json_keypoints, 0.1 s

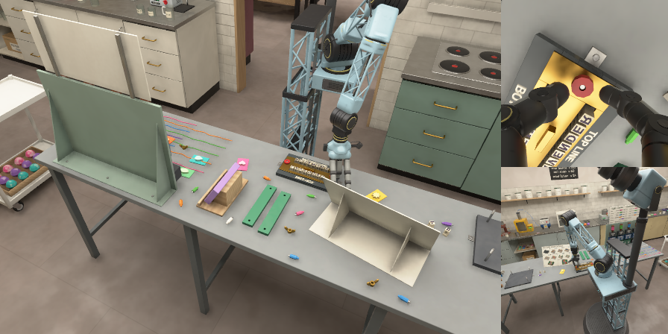R 215 -492 63, 1 -3 -100, 46 -89 3, 33, tips 0 -29 176, 30 125 157, 0 27 178, -30 125 157. Base. Camera 403 -1766 1192, -32 68 -66, 91 42 -1
{"arm": {"points": [213.7, -488.7, 182.9, 202.8, -468.1, 62.2, 227.1, -515.4, 63.7], "thumb": [0.0, -29.4, 175.6], "index": [30.3, 125.1, 156.6], "middle": [0.0, 27.1, 178.4], "ring": [-30.3, 124.9, 156.7]}, "base": [0.0, 0.0, 0.000]}

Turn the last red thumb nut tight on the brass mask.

{"arm": {"points": [212.0, -488.9, 182.7, 193.4, -475.3, 62.1, 235.6, -506.8, 63.5], "thumb": [0.0, -29.1, 175.7], "index": [30.3, 125.0, 156.6], "middle": [0.0, 26.9, 178.4], "ring": [-30.3, 124.8, 156.8]}}
